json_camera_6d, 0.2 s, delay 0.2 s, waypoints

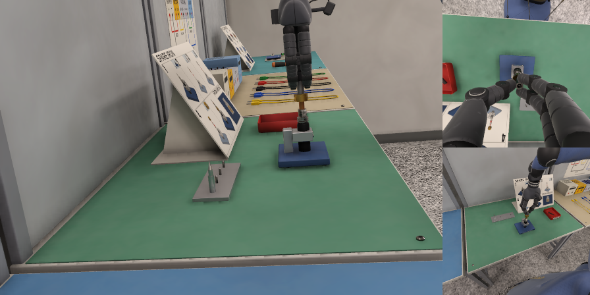R 173 -152 1074, 11 97 23, -14 25 -96, 0, tips 0 -11 177, 15 11 178, -15 11 178. Base. Camera 337, -11 -96 -26
{"arm": {"position": [0.173, -0.152, 1.074], "rotation": [0.984, -0.078, -0.162, -0.138, 0.248, -0.959], "gripper": 0.000, "thumb": [0.000, -0.011, 0.177], "index": [0.015, 0.011, 0.178], "middle": [-0.015, 0.011, 0.178]}, "base": [0.000, 0.000, 0.000]}

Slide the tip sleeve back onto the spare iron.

{"arm": {"position": [0.173, -0.147, 1.074], "rotation": [0.984, -0.088, -0.156, -0.129, 0.255, -0.958], "gripper": 0.000, "thumb": [0.000, -0.008, 0.175], "index": [0.015, 0.009, 0.177], "middle": [-0.015, 0.008, 0.177]}, "base": [0.000, 0.000, 0.000]}
